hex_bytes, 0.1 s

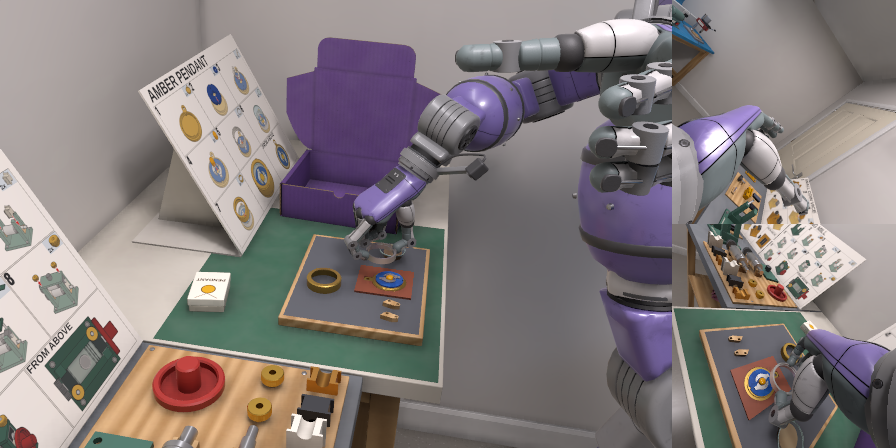R 90 490 798, 0 100 0, -90 0 -44, 26, tips 16 19 106, 17 75 108, 7 45 64, -10 41 58. L 107 82 309, -94 2 -35, -35 3 94, 96, tips 15 12 123, 21 -106 124, 4 -106 125, -13 -107 122. Base. Camera 540, 2 48 88, 100 -5 0

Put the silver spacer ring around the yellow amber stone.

8387F686E809823820E24800800800800800800800800800800800800800800800800800800000800800800800800800800800800800800800800800800
